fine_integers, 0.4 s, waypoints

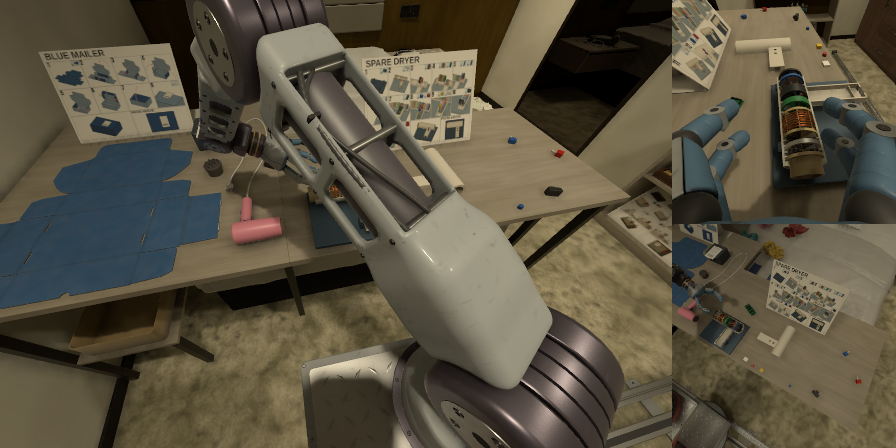R 845 114 129, -7 -89 -46, -100 7 1, 83, tips 19 -53 147, 18 47 147, -18 48 147, -18 -47 147. Base. Camera 292 175 559, 62 -12 -78, -20 -98 0
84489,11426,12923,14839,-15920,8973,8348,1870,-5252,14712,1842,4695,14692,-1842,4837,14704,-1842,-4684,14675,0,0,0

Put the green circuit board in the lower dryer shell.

87751,8077,13149,15910,-18529,6700,5485,1868,-3932,14082,1842,2869,13086,-1842,3056,13111,-1842,-2850,13084,33,52,-1
